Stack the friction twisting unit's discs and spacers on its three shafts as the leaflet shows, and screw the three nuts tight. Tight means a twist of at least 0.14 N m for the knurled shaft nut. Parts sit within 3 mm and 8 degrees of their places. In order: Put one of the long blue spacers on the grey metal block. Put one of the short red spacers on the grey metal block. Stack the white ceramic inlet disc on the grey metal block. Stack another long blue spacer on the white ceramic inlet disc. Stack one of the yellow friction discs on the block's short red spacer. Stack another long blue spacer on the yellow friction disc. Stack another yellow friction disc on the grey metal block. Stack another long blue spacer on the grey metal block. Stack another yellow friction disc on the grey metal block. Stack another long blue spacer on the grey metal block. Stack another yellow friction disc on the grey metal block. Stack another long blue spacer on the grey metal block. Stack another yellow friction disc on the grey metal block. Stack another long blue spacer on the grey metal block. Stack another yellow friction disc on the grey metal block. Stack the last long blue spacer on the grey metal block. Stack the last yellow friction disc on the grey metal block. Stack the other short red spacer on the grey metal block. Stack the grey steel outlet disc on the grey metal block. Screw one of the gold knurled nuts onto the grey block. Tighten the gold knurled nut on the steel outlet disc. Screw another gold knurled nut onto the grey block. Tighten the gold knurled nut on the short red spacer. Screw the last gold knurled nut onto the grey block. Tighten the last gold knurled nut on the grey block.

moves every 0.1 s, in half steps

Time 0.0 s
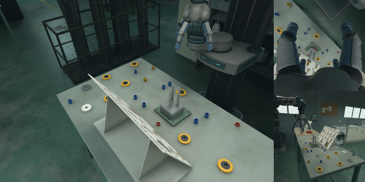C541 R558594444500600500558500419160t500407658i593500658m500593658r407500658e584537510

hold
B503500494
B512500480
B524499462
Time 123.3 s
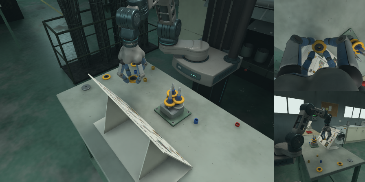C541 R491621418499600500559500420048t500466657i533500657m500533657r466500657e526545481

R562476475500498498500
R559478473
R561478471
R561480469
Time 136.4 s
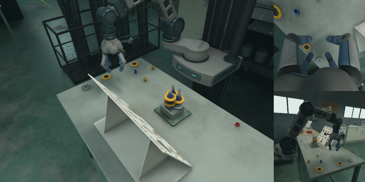C541 R462633460501600500437500422067t500457657i543500657m500543657r456500657e518548500

R433566564500494502500
R436570560500494502500
R444572553
R458566539500498502500
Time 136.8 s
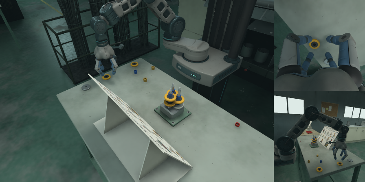C541 R450645471501600500440500420067t500457657i543500657m500543657r456500657e508555502

R474556523
R489532509
hold
R500500500
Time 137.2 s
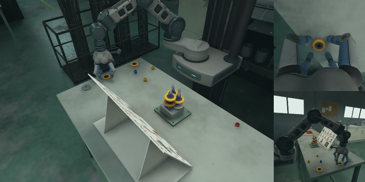C541 R445655476500600500441500420067t500457657i543500657m500543657r456500657e504558502

R500500498500500500500
hold
hold
R498510500t500505500i496500500m500495500r505500500
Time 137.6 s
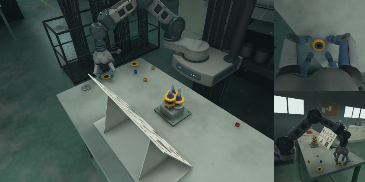C541 R445655476500600500441500419067t500457657i543500657m500543657r456500657e504558502

R496520502
R496520502t500505500i496500500r505500500
R498514500t500505500i496500500m500496500r505500500
R500508500t500505500i496500500m500496500r505500500
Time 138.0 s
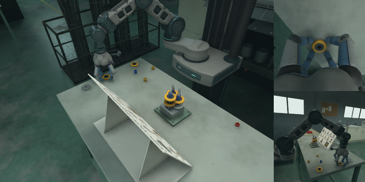C541 R444659476500600500441500420056t500463657i539500657m500538657r462500657e503559501

Rt500505500i496500500m500496500r505500500
Rt500504500i496500500m500496500r505500500
Rt500505500i496500500m500496500r505500500
R500504498t500499500i496500500m500501500r502500500
Rt500502499i498500499m500497499r503500499
Rt500503498i496500498m500495498r505500498
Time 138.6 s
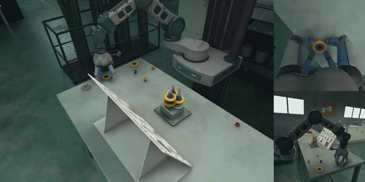C541 R444659476500600500441500420048t500467657i534500657m500535657r467500657e503559501

Rt500504499i497500499
Ri496500499
hold
R500500500t500502499
R500498500
R500494500
R500490500
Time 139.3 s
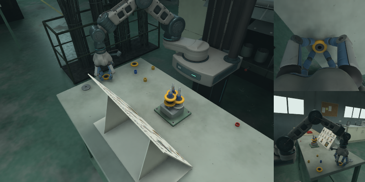C541 R444658476500600500441500419048t500467657i534500657m500534657r467500657e503559501

R500486500
R502482498
R509470493
R519460486
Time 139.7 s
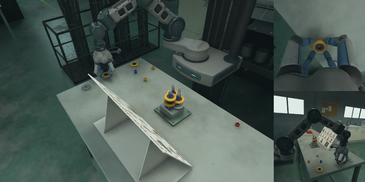C541 R445653475500600500441500419048t500467657i534500657m500534657r467500657e504557502

R527454475e528482501
R537458468
R542462465
R546466463500496500500
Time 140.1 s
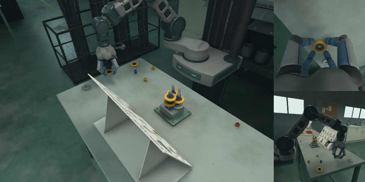C541 R453644468500600500441500419048t500467657i534500657m500534657r467500657e511553501

R546468461
R548470460500496498500
R548472458500494498500
R548472458
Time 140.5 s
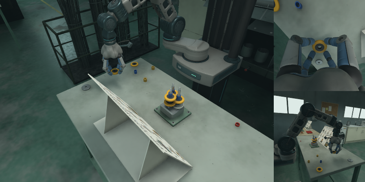C541 R462639461500600500443500418048t500467657i534500657m500534657r467500657e518549500

R548474460500496498500
R550476458500494498500
R550476458
R550476458500496500500
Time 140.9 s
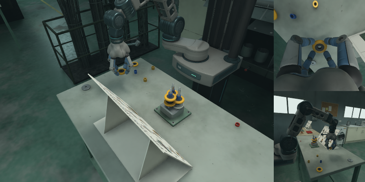C541 R473633451500600500446500416048t500467657i534500657m500534657r467500657e523546498

R550478460500496500500
R548478460500494500500
R548478458
R550478458500496498500
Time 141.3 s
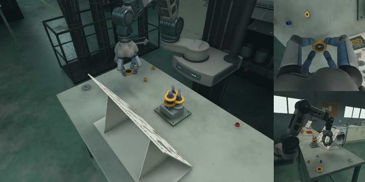C541 R484628443499600500449500414048t500467657i534500657m500534657r467500657e528543497

R550478458500496498500
R550480458500496498500
R549480456500494500500
R550480458500494500500e511504487
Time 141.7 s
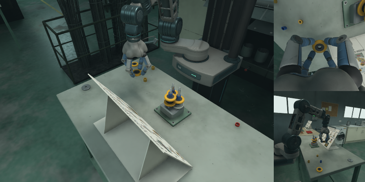C541 R494624434500600500452500412048t500467657i534500657m500534657r467500657e531542494

R550482458500496500500
R550482460500496498500
R551482456
R551482456500496500500
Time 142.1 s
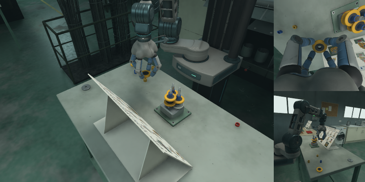C541 R505620425500600500454500411048t500467657i534500657m500534657r467500657e533543491

R550482458500494500500
R550484458
R551486456500496500500
R551486456500494500500
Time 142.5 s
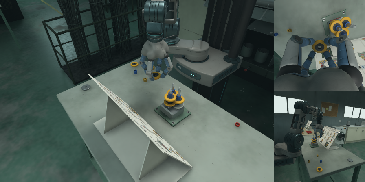C541 R516617416500600500457500409048t500467657i534500657m500534657r467500657e534542486

R552486458
R550488458500496498500
R551490456500496498500
R551492456500496500500
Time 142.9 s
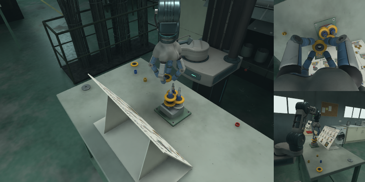C541 R526614407500600500460501408048t500467657i534500657m500534657r467500657e536543479

R551494456
R552498458
R544512463
R535520470
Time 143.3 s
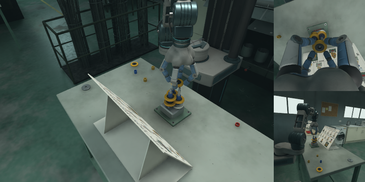C541 R536615399500600501461500408048t500467657i534500657m500534657r467500657e538544471

R518516484
hold
R500500502
hold
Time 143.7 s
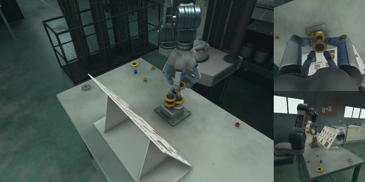C541 R538617397500600500461500408048t500467657i534500657m500534657r467500657e539545469

hold
R502508502
R502516502
R502522502
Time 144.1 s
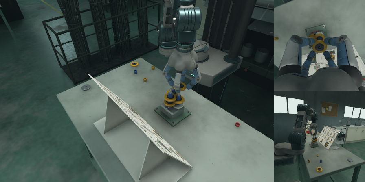C541 R538619398500600500461500408048t500467657i534500657m500534657r467500657e539545469

R500522500498500500500
R500522500e502512502
R500520500e500508502
R500524502e500504496
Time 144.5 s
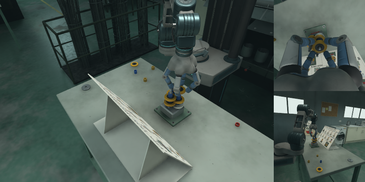C541 R538624398500600499461499408048t500467657i534500657m500534657r467500657e539546469

R500528498e500504498
R500526500
R500522502
R500514500
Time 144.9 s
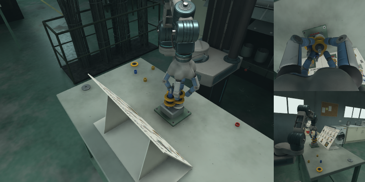C541 R538629398500600500461500408048t500467657i534500657m500534657r467500657e539547468

hold
hold
R500498500t500502500i497500499m500497499r503500499
R500496500t500501500i499500500m500499500r501500500
R500494500t500499500i501500500m500501500r499500500
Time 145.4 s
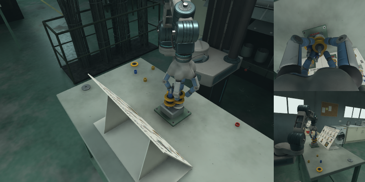C541 R538629398500600500461500408048t500467657i534500657m500535657r467500657e539547468

R500488500t500497500i503500500m500503500r497500500
R500464500
R498438504m500501500r498500500
R485430528t500499500r498500500
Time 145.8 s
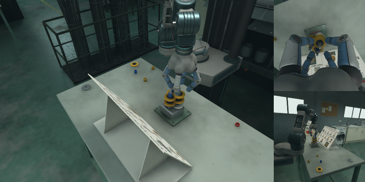C541 R538620398500600499461499408053t500464657i537500657m500537657r464500657e539546470

R470438554t500499500
R455464580t500499500m500501500
R446488593t500499500
R443508599
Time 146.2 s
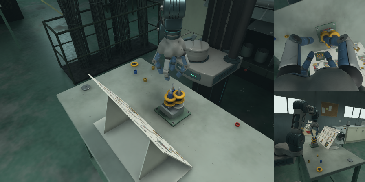C541 R528614415500600499461499408055t500463657i537500657m500537657r463500657e538541485

R445516599
R445522599
R445526597
R446530595
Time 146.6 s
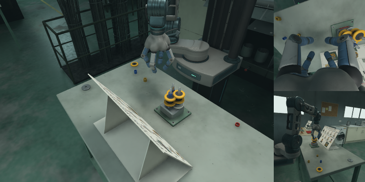C541 R516619436500600499461499408056t500463657i537500657m500538657r463500657e539539502

R446534595
R446540593
R448542592
R450546590
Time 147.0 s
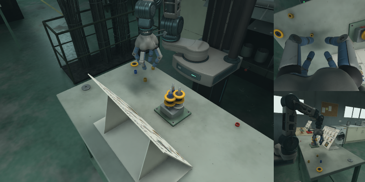C541 R505627455500600499461499408056t500463657i537500657m500538657r463500657e542539512

R450550590
R450554588
R451558584
R454564578
